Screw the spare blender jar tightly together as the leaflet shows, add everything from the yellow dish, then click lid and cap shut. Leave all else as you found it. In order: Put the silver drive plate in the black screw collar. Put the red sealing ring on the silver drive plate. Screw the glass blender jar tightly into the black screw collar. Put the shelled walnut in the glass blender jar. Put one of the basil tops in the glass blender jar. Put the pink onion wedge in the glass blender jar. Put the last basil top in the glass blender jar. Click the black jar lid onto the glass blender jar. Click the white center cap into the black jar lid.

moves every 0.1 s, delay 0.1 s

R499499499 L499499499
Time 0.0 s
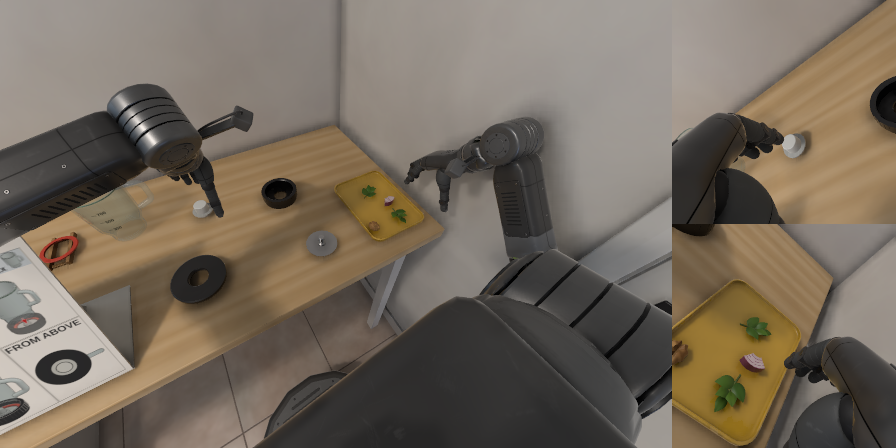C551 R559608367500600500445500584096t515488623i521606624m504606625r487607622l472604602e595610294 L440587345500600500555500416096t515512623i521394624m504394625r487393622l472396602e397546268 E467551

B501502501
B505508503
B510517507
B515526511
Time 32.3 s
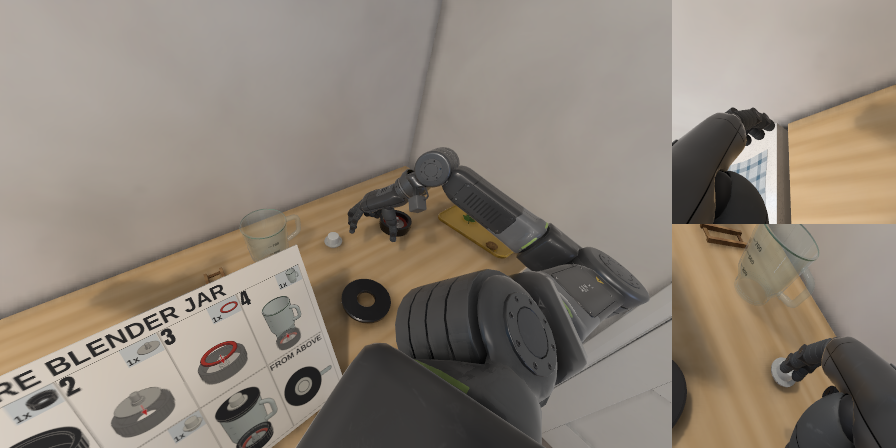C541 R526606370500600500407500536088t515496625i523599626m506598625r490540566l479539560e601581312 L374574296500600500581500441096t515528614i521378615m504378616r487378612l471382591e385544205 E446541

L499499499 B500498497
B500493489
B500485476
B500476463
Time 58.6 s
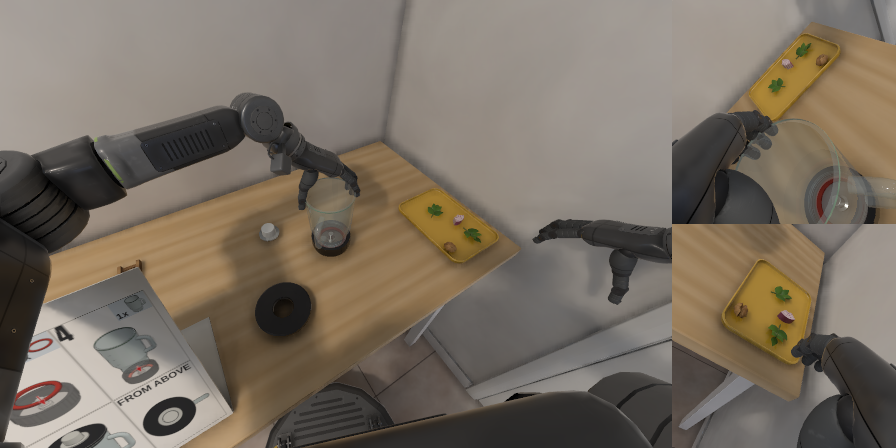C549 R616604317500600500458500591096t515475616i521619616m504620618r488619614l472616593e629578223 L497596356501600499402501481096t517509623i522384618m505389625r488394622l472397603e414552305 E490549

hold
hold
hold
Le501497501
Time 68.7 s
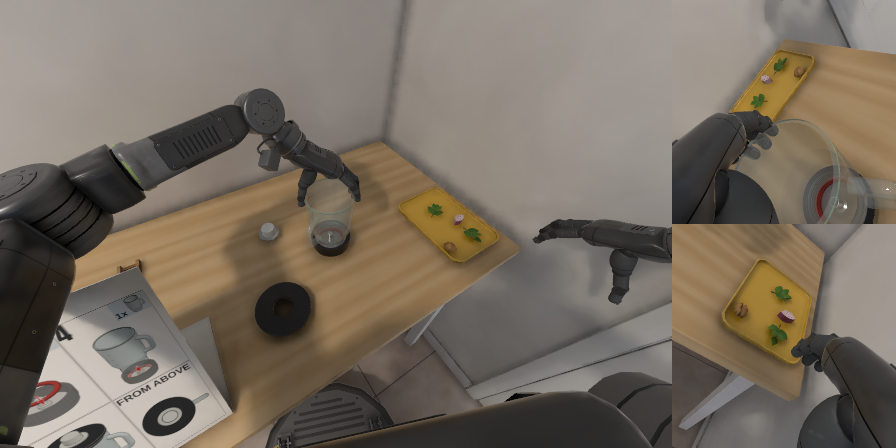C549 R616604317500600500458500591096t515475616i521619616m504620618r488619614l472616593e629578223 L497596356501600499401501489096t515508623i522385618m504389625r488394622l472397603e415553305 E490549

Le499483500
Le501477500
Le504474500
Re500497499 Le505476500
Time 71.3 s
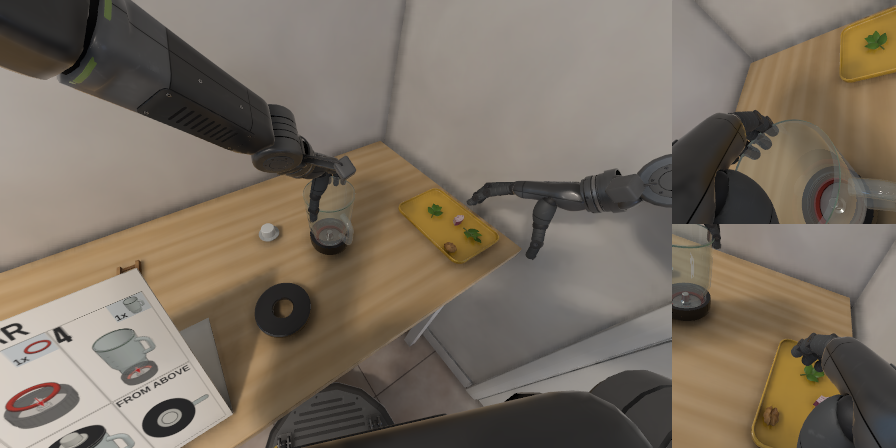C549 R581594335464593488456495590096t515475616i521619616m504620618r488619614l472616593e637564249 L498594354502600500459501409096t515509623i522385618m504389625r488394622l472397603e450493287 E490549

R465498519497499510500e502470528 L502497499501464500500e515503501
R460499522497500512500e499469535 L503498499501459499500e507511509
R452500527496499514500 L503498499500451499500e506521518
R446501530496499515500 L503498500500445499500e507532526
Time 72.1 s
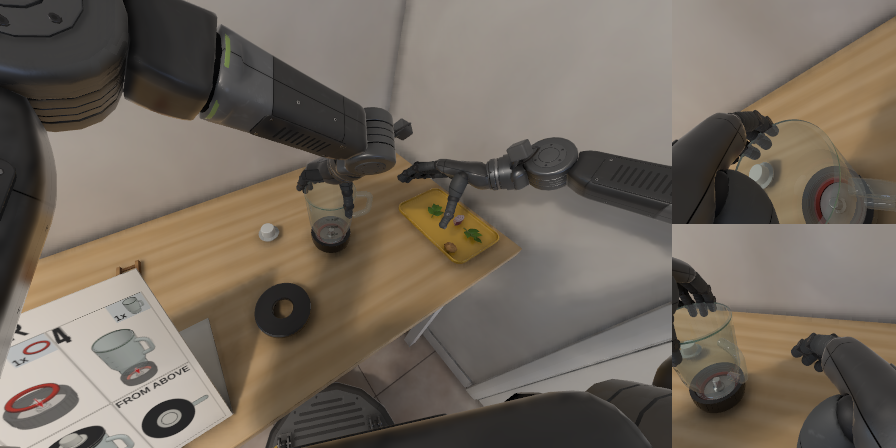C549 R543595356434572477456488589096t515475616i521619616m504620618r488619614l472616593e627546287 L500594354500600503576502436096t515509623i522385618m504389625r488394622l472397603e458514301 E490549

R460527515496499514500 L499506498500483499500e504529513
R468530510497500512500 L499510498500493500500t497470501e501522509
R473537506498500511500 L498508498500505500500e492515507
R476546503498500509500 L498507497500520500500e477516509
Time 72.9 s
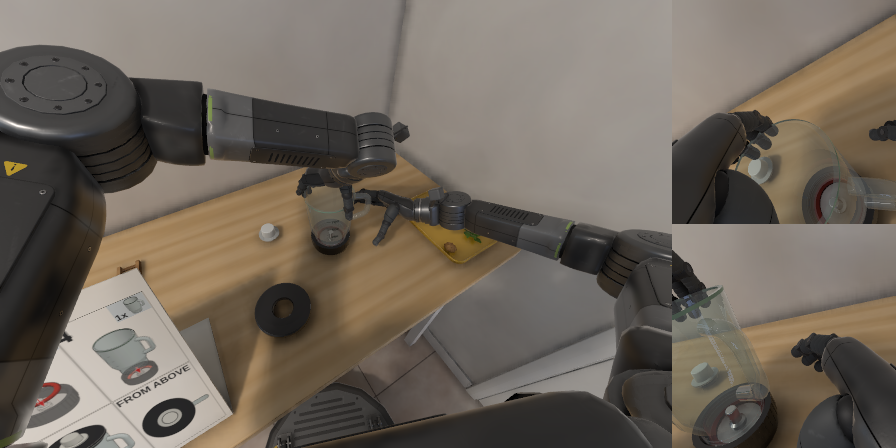C549 R515624361418550471458484589096t515475616i521619616m504620618r488619614l472616593e611582299 L499597354501600502552501415096t516509623i521385618m504389625r488394622l472397603e435531307 E490549

R470506489e489517501 L496507496500561501500e446508489
R475502490e490512501 L496507496500559501500e452510487
R480502492e492509502 L497507497499554500500e461512489
R483500493e493506502 L497507497500547500500e472512491
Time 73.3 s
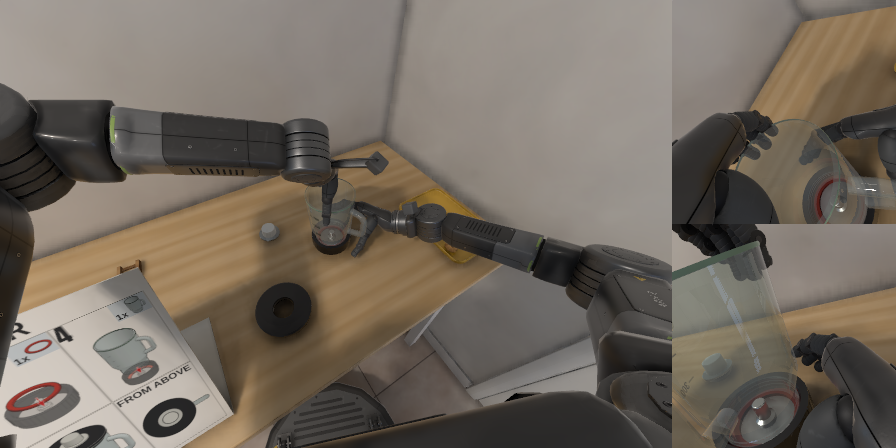C549 R504627357418550471458484589096t515475616i521619616m504620618r488619614l472616593e608587300 L498597355501600501473501404096t516508623i521385618m504389625r488394622l472397603e416533303 E490549

R487500495 L497506497500537499500e481512494
R493499497 L498506497500521499500
hold
L499506498500502500500
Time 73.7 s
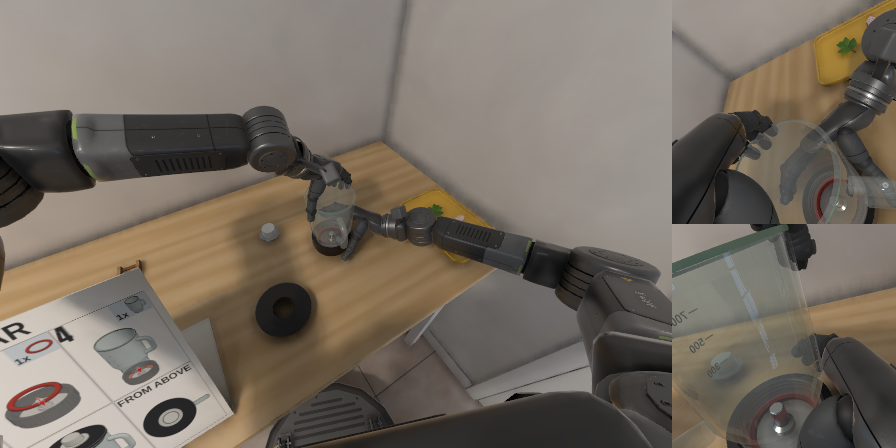C549 R500627356418550471458484590096t515475616i521619616m504620618r488619614l472616593e606588301 L498597355502600500436501423096t517509623i521385618m504389625r488395622l472397603e412535302 E490549

hold
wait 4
R500500500 Lt494469501
hold
hold
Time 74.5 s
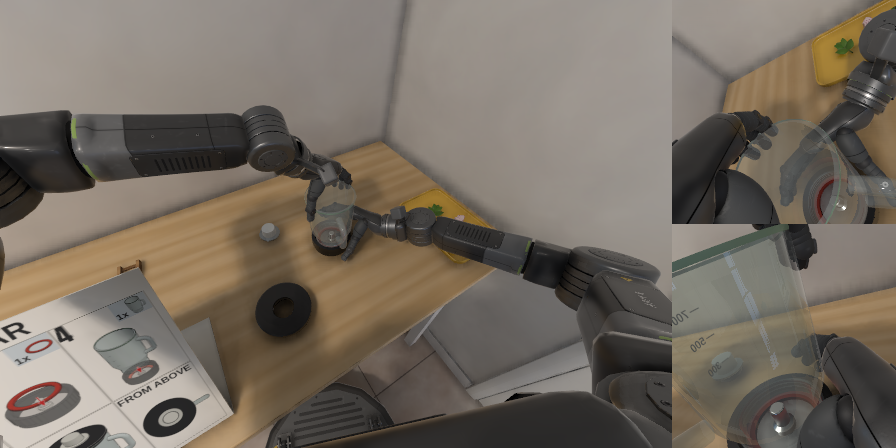C549 R500628356418550471458484590096t515475616i521619616m504620618r488619614l472616593e606588300 L498597355502600500436501423096t517509623i521385618m504389625r488395622l472397603e412535302 E490549

R499499499
Rt500501500i500498501m500497501r500499501l500499501
Rt500505503i500494504m500493504r500495504l500496504
Rr499494504
Rt500504502i500497502m500495503r499494504l500495504
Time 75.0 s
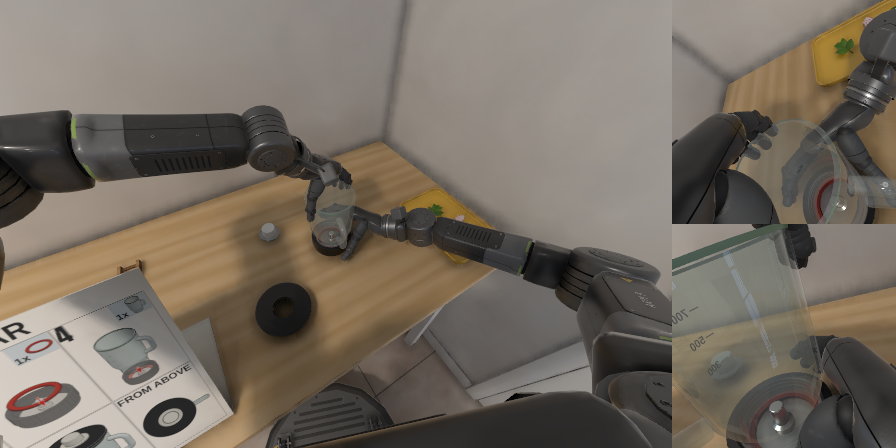C549 R500628356418550471459484590096t515478618i521615619m504614621r488615617l472613596e606588300 L498597355502600500436501423096t517509623i521385618m504389625r488395622l472397603e412535302 E490549

Rt500502501i500501499m500494503r500493503l500495503 Lt493469501i499528508
Rt500502501m500495503r500494503l500496503
Rt500502501m500495502r500494502l500495504
Rt500502501m500495501r500496501l500495503
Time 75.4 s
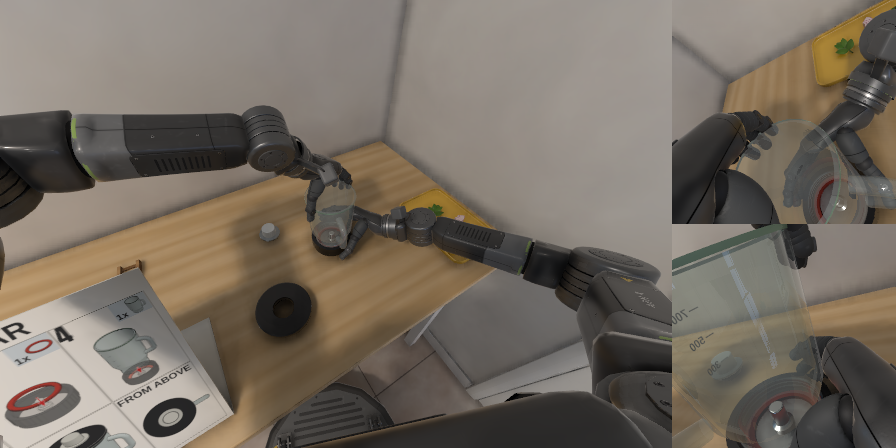C549 R500628356418550471458484589096t515481619i521616618m504608625r487607621l472607600e606588300 L498597355502600500437501423096t517509623i522384618m504389625r488395622l472397603e412535302 E490549

Rt500504503m500495501r500496501l500495503
Rt500504503m500496501r500494500
Rt500506503m500495500l500500501
Rm500495500r500495500
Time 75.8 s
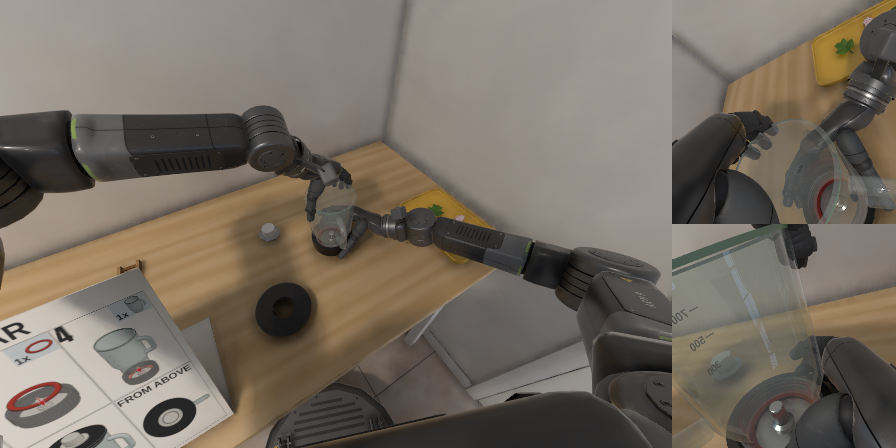C549 R500628356418550471458484590096t515484622i521616618m504602625r487600621l472603603e606588300 L498597355502600500437501423096t517509623i522384618m504389625r488395622l472397603e411535302 E490549

Rt500503501m499500500r500494500l500499501
Rt500514504i500494503m500498501r500504500
Rt500530506i499486505m500492501
Rt501546503i499480505m500487500
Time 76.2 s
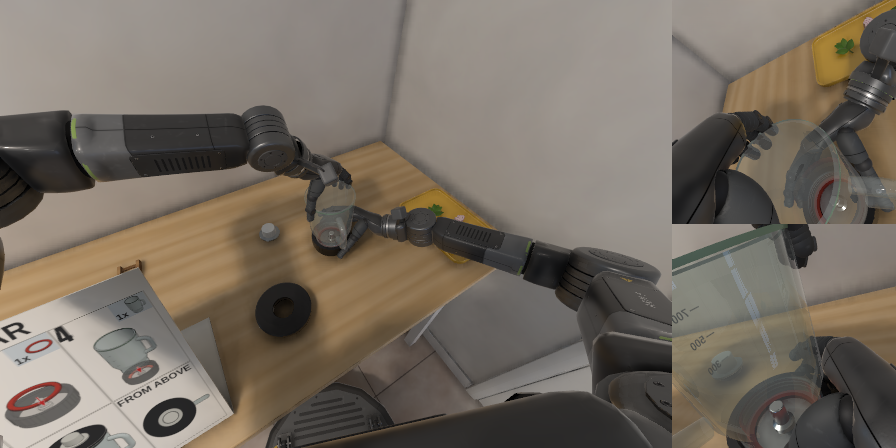C549 R500628356418550471458484589096t515488623i521611620m504602626r487602622l472602604e606588300 L498597355502600500437501423096t516509623i522384618m504389625r488394622l472397603e411535302 E490549

Rt501545503m500485500
Rt500543502i501489503m500483500r500498501 L499505498500505500500
Rm500480500 L499504498500509500500
Rr500497501 L499504498499515500500
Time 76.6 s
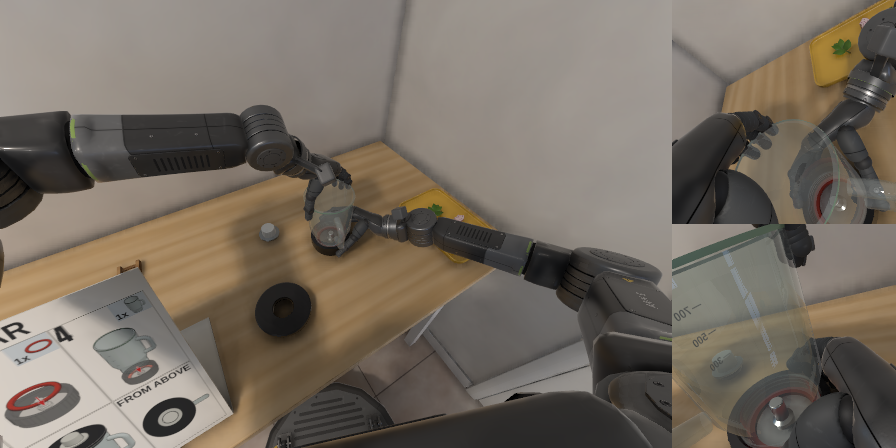C549 R500628356418549471458484590095t516494625i519604621m504603626r487602622l472602604e606588300 L497597355501600500433501426096t515508623i521384618m504389625r488394622l472397603e411536301 E490549

Rt499539501r500497500 L500504498499520500500
L500504497500523500500
L501504496500524500500
Rt497538501i502493502m500478500r500502500l499499501 L501504496499524500500t492469501i500530508r504506501
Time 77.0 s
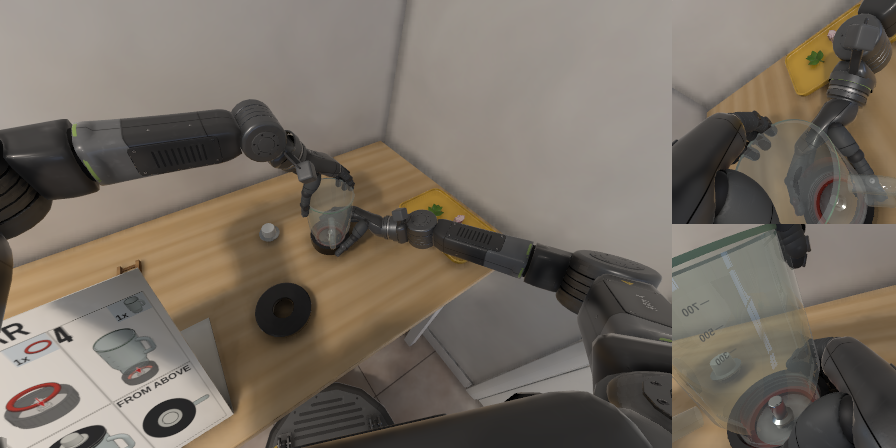C549 R500628356417548472460484590094t517495625i519604622m504604626r487601622l472602604e607589299 L497597356501600500417501445096t518508623i520384618m503390625r487395622l472397603e410541302 E490549

L502504496499524500500
Rt495537501m500477500r500499501 L502504496500523500500
R497498500i503493502r500495501 L502504495500520500500
L502504495499515500500t489469501m504524502
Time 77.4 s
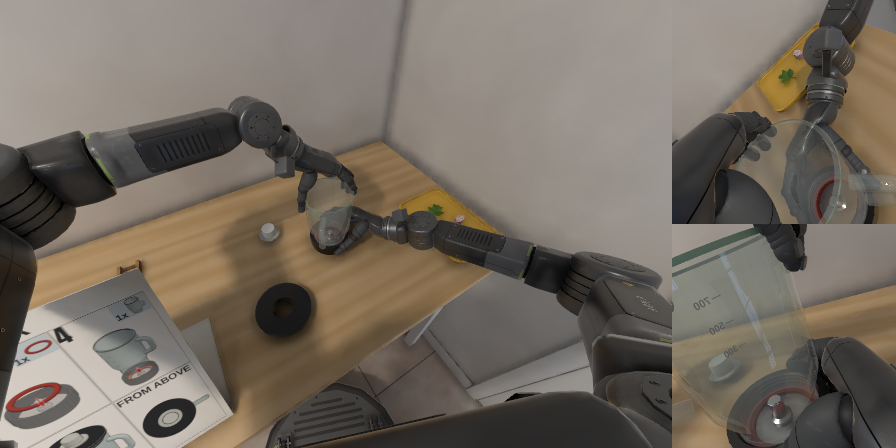C549 R500628356416548474462484591093t517496626i520604622m504605625r487602622l472601604e607589299 L496597357502600500406502466096t521509623i519385618m502390625r487396622l472397603e411547303 E490549

Rt493536500m501476500 Le506504503
Rr501499500
Lt485468501i503529508m506523502
Rt494532501i502495502m501482501 L502506494t489471502i502524507m503519502r502504501
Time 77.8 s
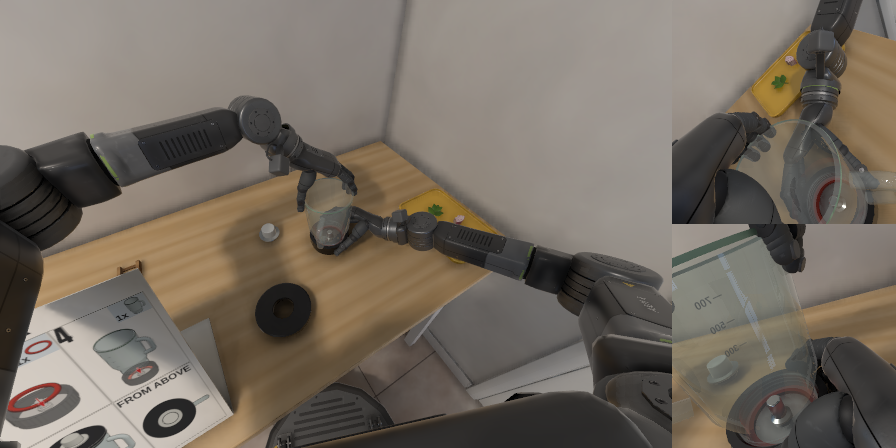C549 R500628356416548474463483591093t518497626i520604622m504605625r487602622l472600604e607590298 L496597357502600499405502469096t521510623i518385618m502391625r487396622l472397603e412547303 E490549

Rt496514502i501498501m500490501r500499500l499500500 Lt493487502i502511505m503509502r502502500l500499500
Rt500499500i500499500m500500501r499500500l500501500 Lt501500500i500500501m500499500r500499500
Ri500501500m500501500r500501500 Lt500501500i500500499m500499499
Rt500501500i500502500m500502500r500502500l500502499 L502505494t499501500i500501500m501499499r501498500l500499499
Rt500501500i500503500m500502499r500503500l500502499 Lt498500500i501500499m501498498r501498499l500498499
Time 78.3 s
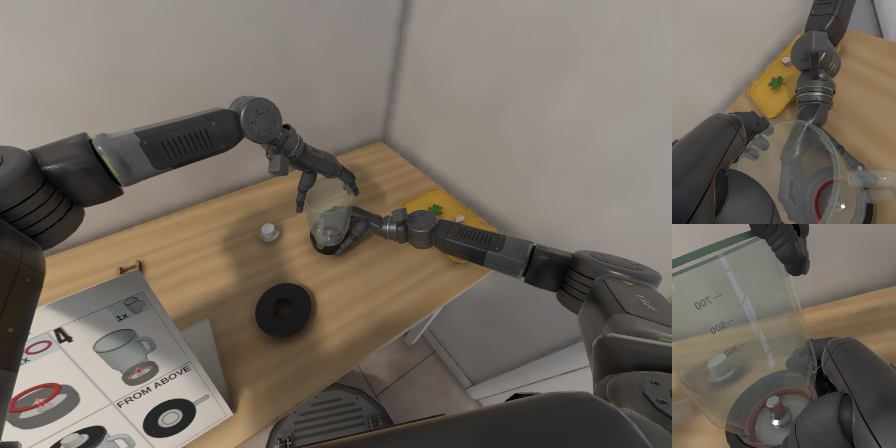C549 R500628356417549473460484590096t518493625i520606622m504607625r487602622l473601604e607589299 L497597356501600499404501472096t523515622i517382616m501388624r486394622l472396602e412547303 E490549

Rt500499500i500503500m500504498r500504499l500503498 Lt499500501i501497498m500496498r501497498l500496498
Rt498490495i501507498m500509494r500510496l500505497 Lt496507496i502490492m501493494r501489493l500491494
Rt495482491i502512495m500511493r500513493l499510493 Lt494513492i503488490m502490492r502486491l500488491
Rt498487493i502510495m500507495r500508495 Lt493514489i502492494m502493494r501490493
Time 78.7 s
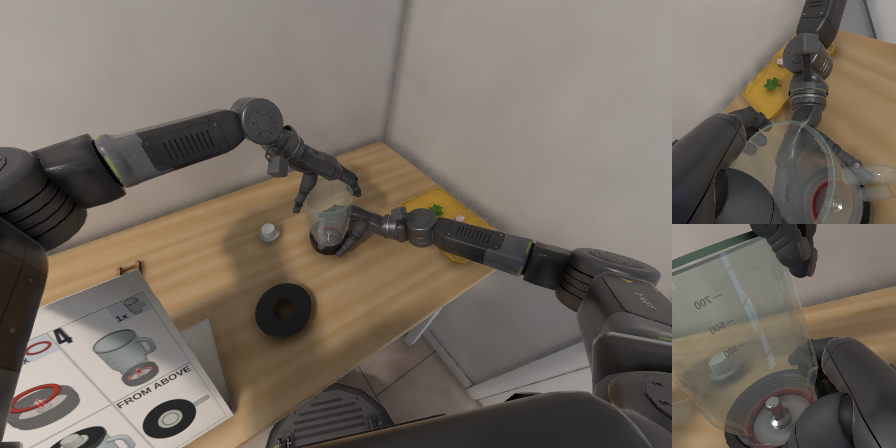C549 R500628356418550471459484590096t516483621i520615619m504615620r487613618l473607601e607588300 L497598355501600498404501474096t519523618i519373609m503381618r487383615l472387596e413548303 E490549

Rt499495497i502506497m500502499r501503498 Lt495507494i502498498m501497497r500495496l500494495
Rt501501500i501501499m500498501 Lt499500499
Rt499502501i500496502m501497502 Lt501497502i500502502
Rt501500500i500495502 Lt501498501i500502502
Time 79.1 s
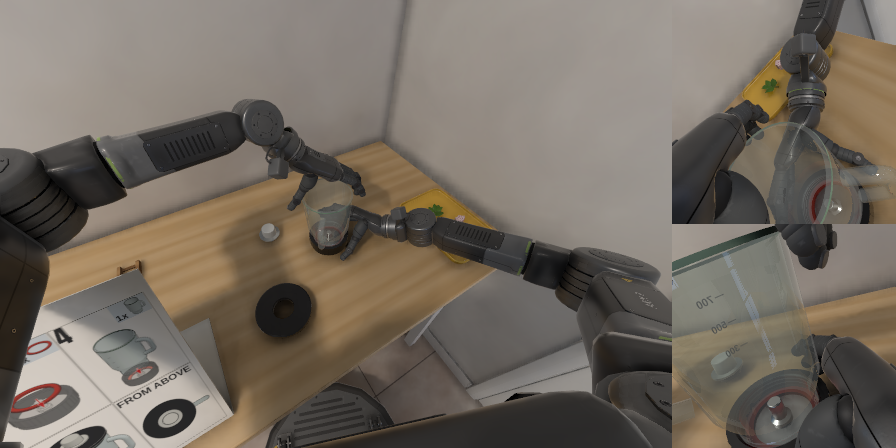C549 R500628356418550471458484590096t515479618i521619617m504616619r488616616l472611598e606588300 L497598355501600498403501474096t515529613i521371607m503378615r487378611l472383592e413548303 E490549

Ri500495502m500499501 Li500504503
Rt501500500 Li500504503
Rt499500500i500498501 Li500504504
Rt499500500 Li500504504
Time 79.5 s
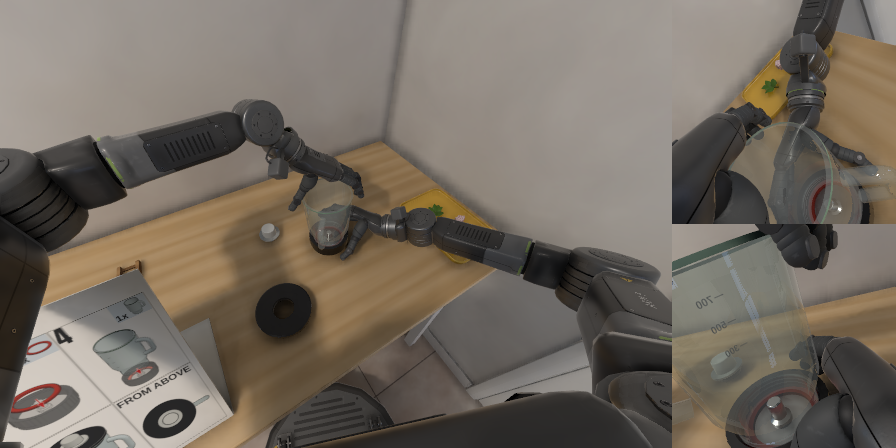C549 R500628356418550471458484590096t516479618i521614619m504615620r488616616l472611598e606588300 L497598355501600498403501474096t515529613i521375611m503378615r487378611l472383592e413548303 E490549

hold
hold
hold
R506498501 L499492499
R516497504e506504492 L499482499
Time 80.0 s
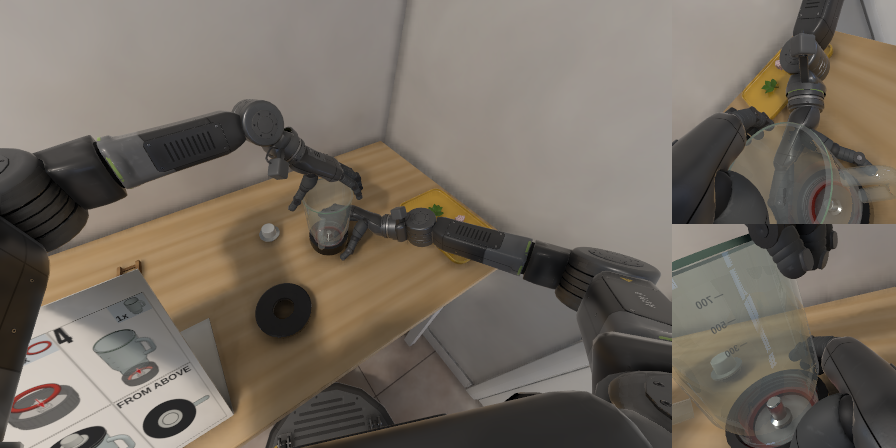C549 R501628356418550471458484589096t515479618i521614619m504615620r488616616l472611597e607588299 L497598355501600498403501474096t515529613i521378614m503378615r487378611l472383592e413548303 E490549

R530494510i500501500 L499470498
R540492513 L498462497501499500500
R549484515501500499500 L487463493500493500500e487476491
R553477512501500498500e520486486 L473473487500485500500
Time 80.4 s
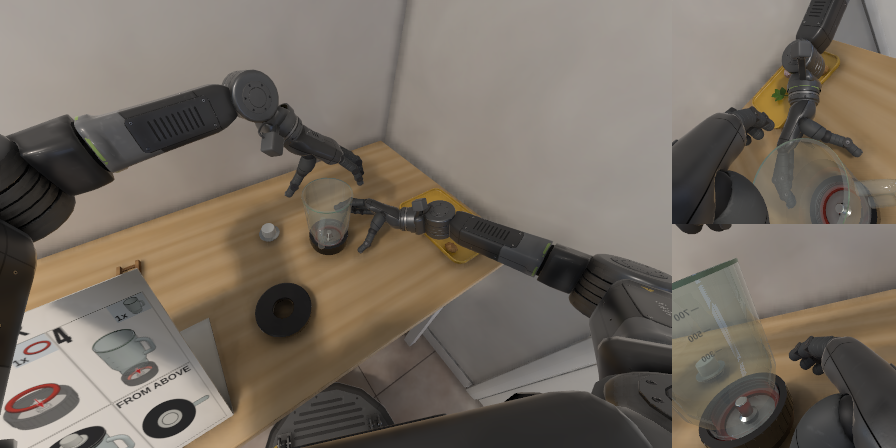C549 R516624361419550471458484590096t515479618i521615619m504615620r488616616l472611597e612587294 L496584354501600499404501471096t515528613i521378614m503378615r487378611l472383592e410540301 E490549

R555476504502502491500e528473483 L461485482500477500500
R555483493503503482500e533459481 L457495477500471500500
R556488485506504474500 L461501471499468500500
R557492481507505469500 L470503463499467500500
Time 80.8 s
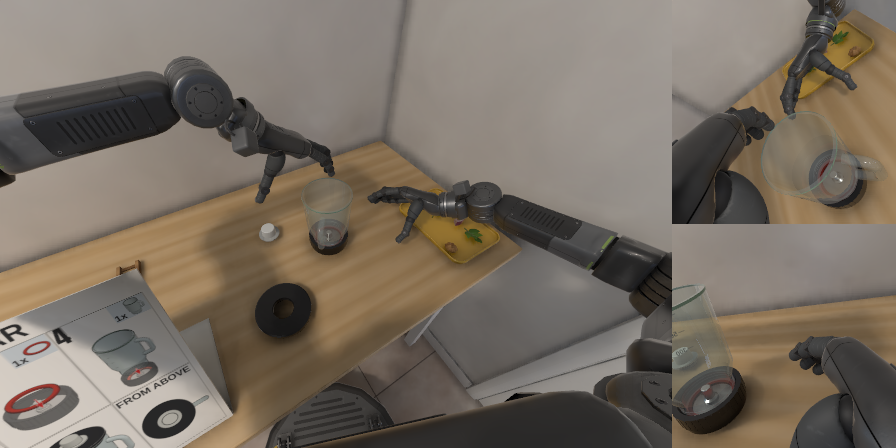C549 R540618360431569477459489591096t515479618i521615619m504615620r488616616l472611597e625571286 L480581346502600499422501437096t515528613i521378614m504378615r487378611l472383592e394531288 E490549

R555495480508505466500 L484505457499467501500
R555496480508506465500 L496506454499466501500
R551497481509505465500 L503511454499465501500
R544498484509505467500 L505519457499466501500
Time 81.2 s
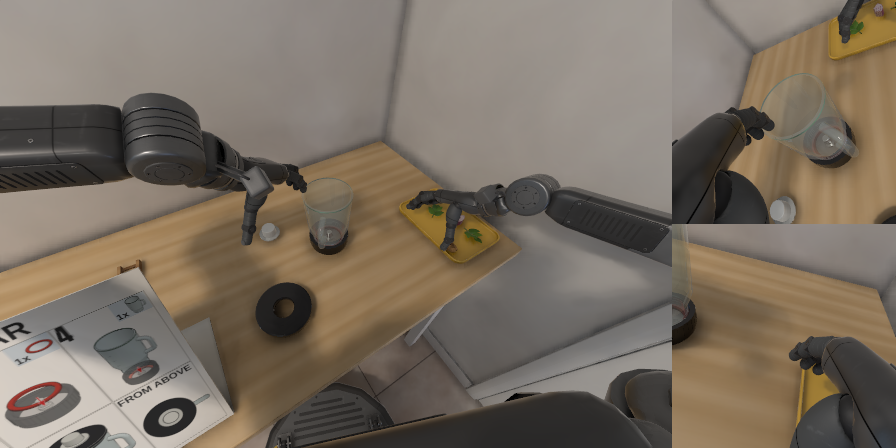C549 R564617353470595491463497593096t515479618i521615619m504615620r488616616l472611597e634556274 L476584328501600499460500408096t515528613i521378614m504378615r487378611l472383592e390524283 E490549

R534498489507504472500 L503528463499466501500
R526497493505503480500 L500536470500466500500
R515498496503501488500 L497540476500466500500e538510533
L496540480500466501500e542518535
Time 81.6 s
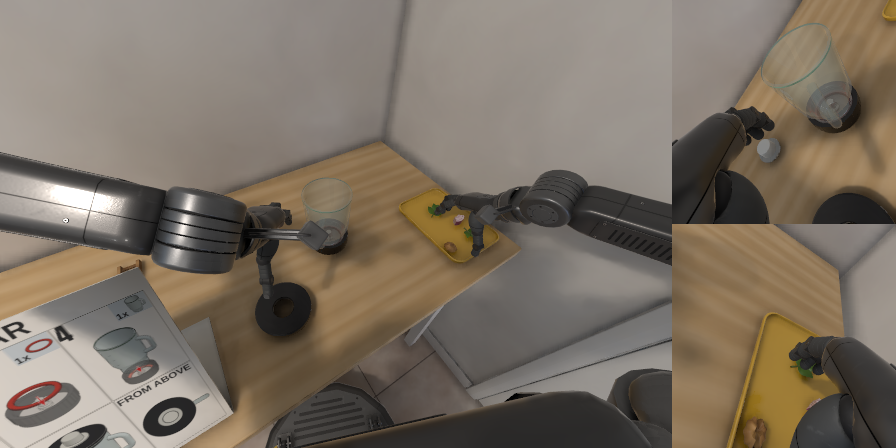C549 R577617350499600500467500595096t515479618i521615619m504615620r488616616l472611597e636553269 L477598315502600500506500400096t515528613i521378614m504378615r487378611l472383592e401525293 E490549

L496536484499466501500e540524532
L496532488499467501500e538525526
L495526491499473501500e530523518
L496520493500481501500
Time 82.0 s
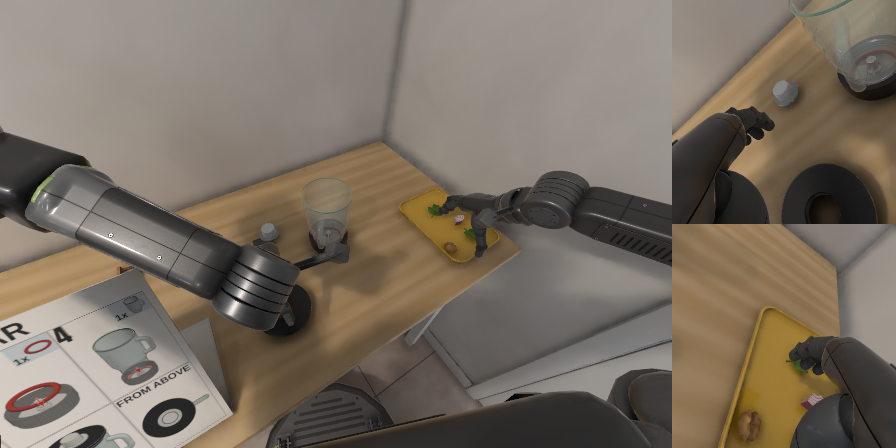C549 R577617350500600500467500594096t515479618i521615619m504615620r488616616l472611597e635553268 L475611310500600500549500413096t515528613i521378614m504378615r487378611l472383592e415534303 E490549

L497511495500490501500
hold
R499499499 L499501499500499500500
hold
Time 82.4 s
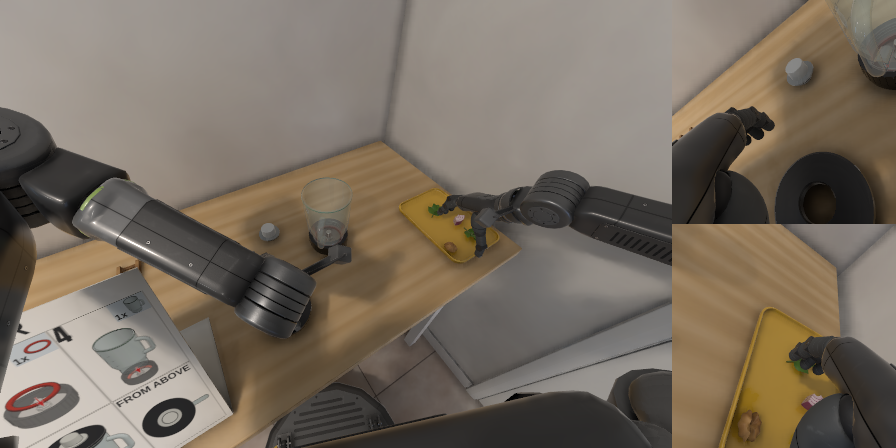C549 R577617350500600500467500594096t515479618i521615619m504615620r488616616l472611597e635553269 L474614309500600500557500418096t515528613i521378614m504378615r487378611l472383592e418538305 E490549

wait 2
Ri499499500m500497500
Rt500502502i497497502m500481500r499486503l499500500
Rt500506504i496494504m501444485r500455499l502473510
Rt500508505i495492504m502437464r501432473l505440499
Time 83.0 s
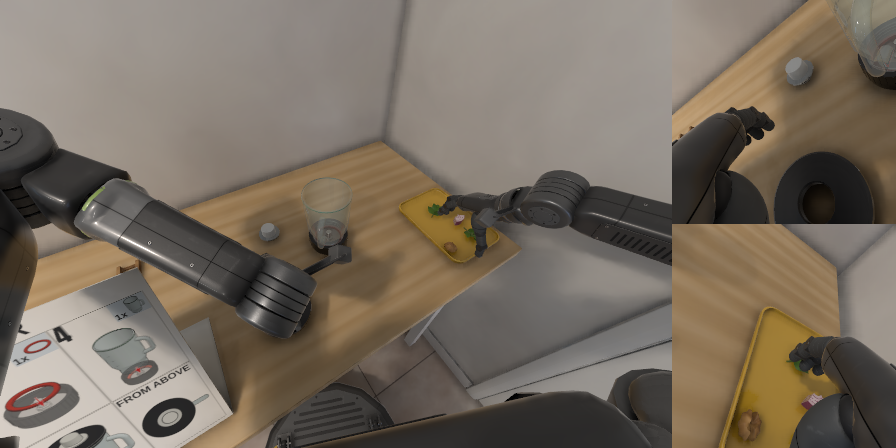C549 R577617350500600500467500594096t515480619i519613620m504600621r487606618l472610599e635553268 L474614309500600500557500418096t515528613i521378614m504378615r487378611l472383592e418538305 E490549

Rm502457457r502445449l507434469
Rr502474459l505461456
Rr501496480l502489469
Rt500501500m500499496r500501495
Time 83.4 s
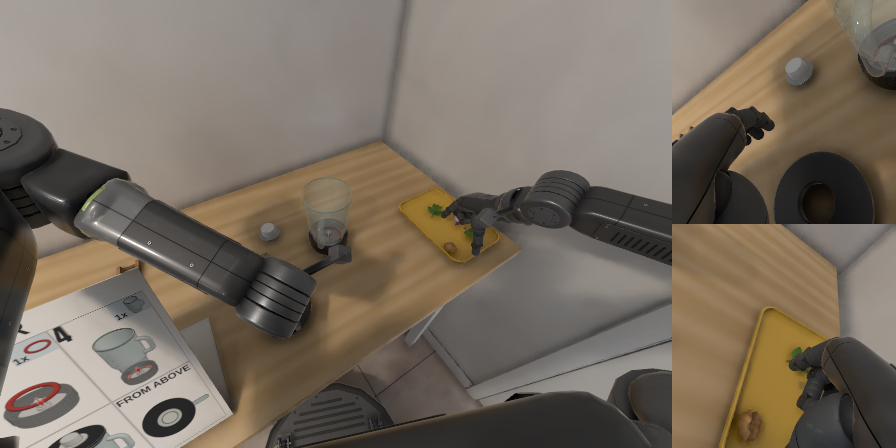C549 R577617350500600500467500594073t515487623i515606624m506544577r490540572l479539569e635553268 L474614309500600500557500418096t515528613i521378614m504378615r487378611l472383592e418538305 E490549

Rt500506502i500499501r500500495l500500494
R499502499500496500500t500512502i500494502
R499505499500491500500t500515501i500488502
R500509499500483500500t500512498i500488501
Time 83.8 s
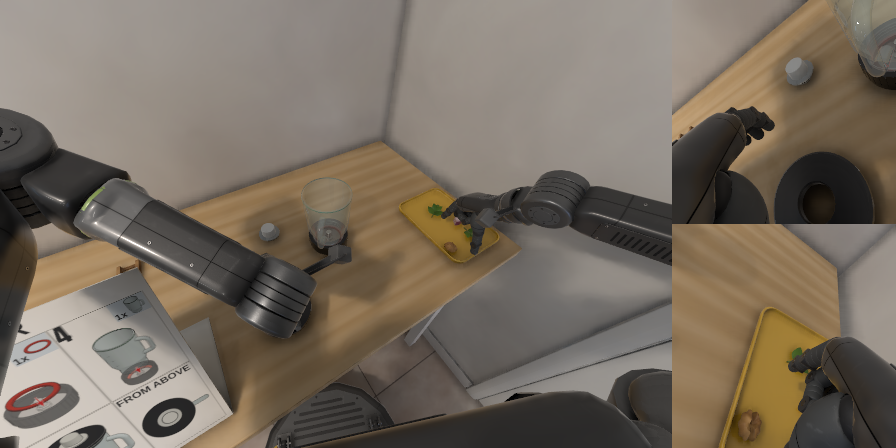C549 R577618349500600500464500593061t515496625i515601625m506544574r490540566l479539560e635553268 L474614309500600500557500418096t515528613i521378614m504378615r487378611l472383592e418538305 E490549

R500511499500475500500t500508493i500492499
R499513499500470500500t500509487
R499514499500469500500t501510485i500494490
R499514500501473500500t500505491i501489482
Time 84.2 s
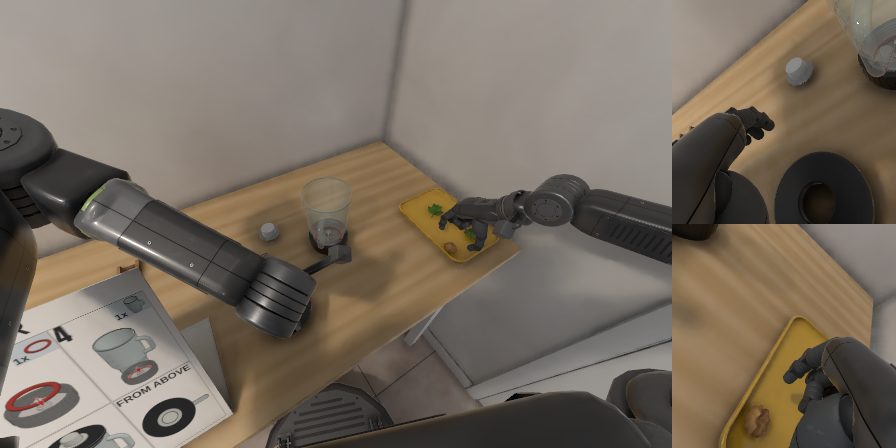C549 R577623349500600499433500575040t515511615i515589625m506544574r490540566l479539560e635555271 L474614309500600500557500418096t515528613i521378614m504378615r487378611l472383592e418538305 E490549

R499513500501481500500t500505494i501490484
R499515499500489500500t500504498i500499502
R499518499t500500499i499504505
R500516499t500502499i499500499
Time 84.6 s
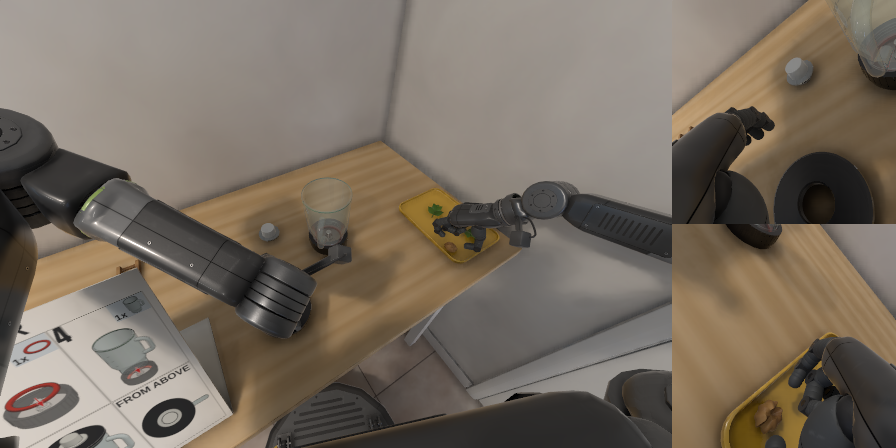C549 R577629349500600500418500557029t516517607i516580614m506544574r490540566l479539560e633558274 L474614309500600500557500418096t515528613i521378614m504378615r487378611l472383592e418538305 E490549

R499512499t501511497i502487492m500500498r500500499l500501498
R499507499t502519495i504479490m500500497r500500497l501500497
Rt500497500i500502497m500500501r500500501l501500500
Rt500491502i499506500m500500502
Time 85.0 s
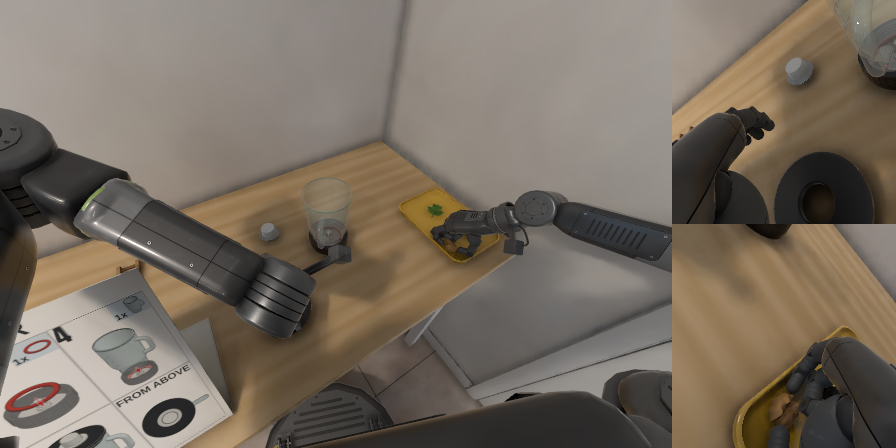C549 R577634349500600500418500557012t517528604i518567606m506544572r490540564l479539558e633559275 L474614309500600500557500418096t515528613i521378614m504378615r487378611l472383592e418538305 E490549

Rt499489502i498510501r500500502
Rt500493501i499505501l500500501
Rt500494501i499504501
Rt501502500i501496500
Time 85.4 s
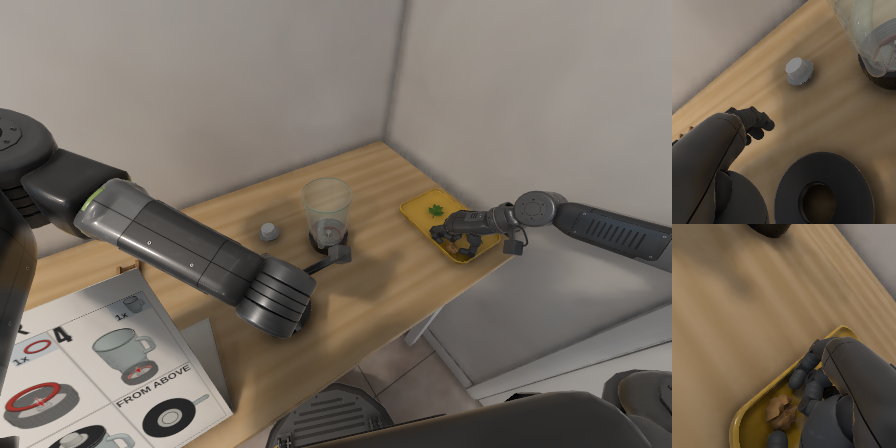C549 R577634349500600500418500557027t516518607i516577607m506544574r490540566l479539560e633559275 L474614309500600500557500418096t515528613i521378614m504378615r487378611l472383592e418538305 E490549

hold
Ri501495500
Rt501503500i501495500
Ri500495500
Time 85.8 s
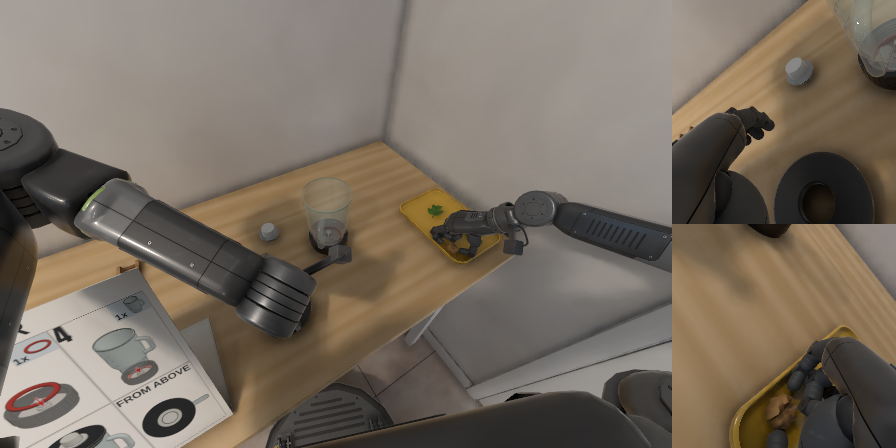C549 R577634349500600499418500557022t516521606i517572608m506544574r490540566l479539560e633559275 L474614309500600500557500418096t515528613i521378614m504378615r487378611l472383592e418538305 E490549

Rt500502500i500495500
Rt500503500i500495500
Rt500503500i500495501
Rt501504500i501495501
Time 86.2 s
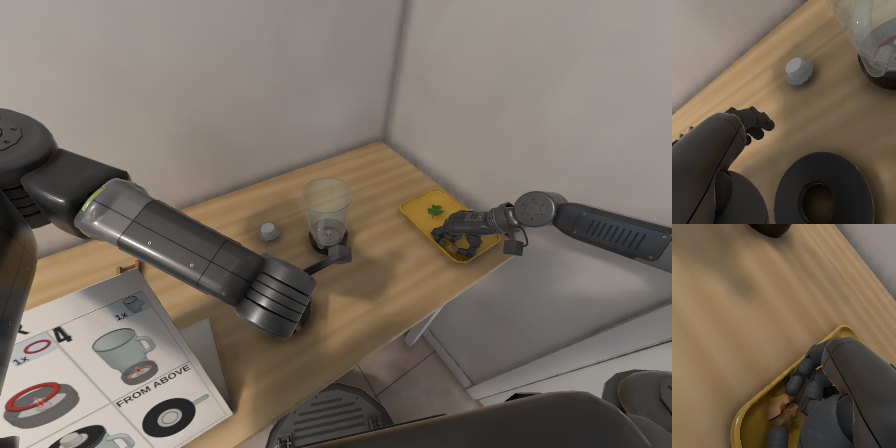C549 R577634349500600500418500557015t517524607i517566607m506544574r490540566l479539560e633559275 L474614309500600500557500418096t515528613i521378614m504378615r487378611l472383592e418538305 E490549

Rt500499500i500499500
Rt500502499i500498499m500500499r500500499l500500499
Rt500503498i500497498m500500497r500500497l501500497
Rt501505498i501496498
Rm500500497r500500497l501500497
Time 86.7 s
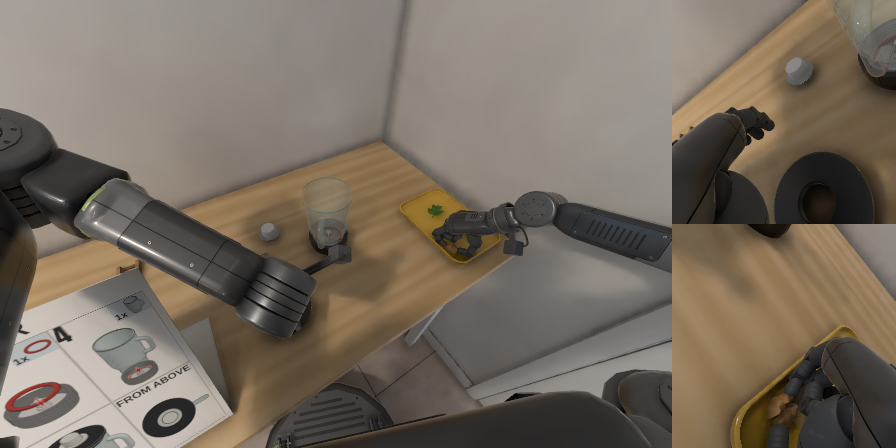C549 R577634349500600500418500557013t517526606i518565608m506544572r490540564l479539558e633559275 L474614309500600500557500418096t515528613i521378614m504378615r487378611l472383592e418538305 E490549

Rt500503499i501495498m500500497r500500497l500500497
Rm500500497r500500497
Rm500500497r500500497l500501498
R499497500
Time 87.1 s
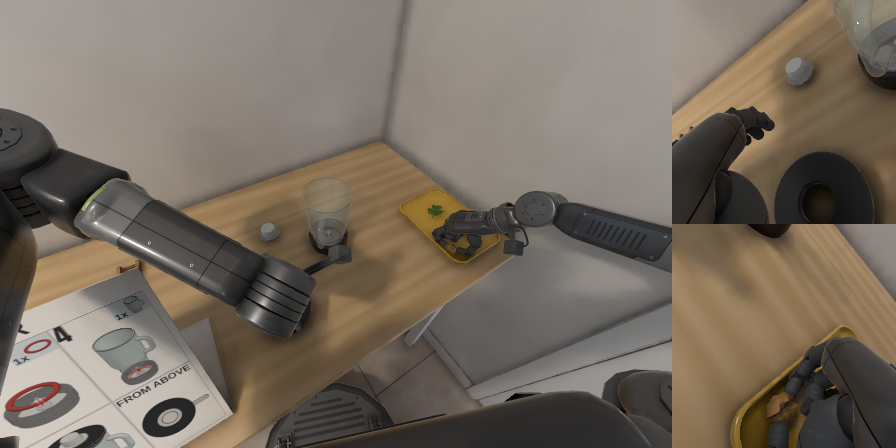C549 R577634349500600500418500557012t518527606i518565608m506544568r490540560l479539554e633559275 L474614309500600500557500418096t515528613i521378614m504378615r487378611l472383592e418538305 E490549

R499489500m500500497r500501498l500501499
R499478500
R499465499
R499454499500503500500m500501499r500501499l500501499
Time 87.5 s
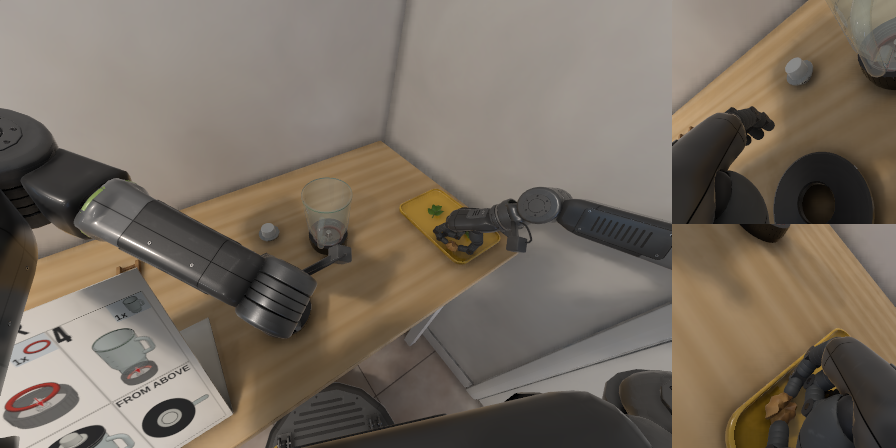C549 R577628349500600500418500557012t518527606i518565608m506544565r490541558l479540553e634557273 L474614309500600500557500418096t515528613i521378614m504378615r487378611l472383592e418538305 E490549

R499443499500506500500
R497436500500508500500
R495434500500509500500
R490434501500510500500
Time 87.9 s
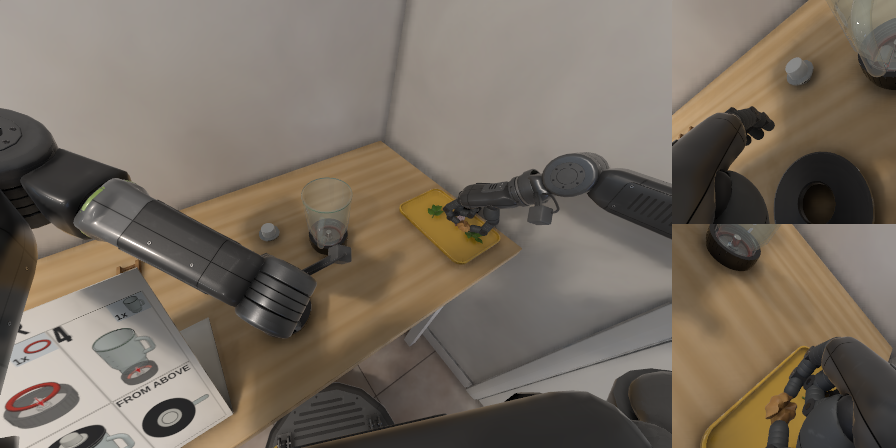C549 R576605349500600500423500564012t518527606i518565608m506545564r490542558l478541552e635552269 L474614309500600500557500418096t515528613i521378614m504378615r487378611l472383592e418538305 E490549

R479438501500511500500
R465446502500511499500e491501529
R450460504499510499500e485500542 L499499500
R440473505499510500500e478501550
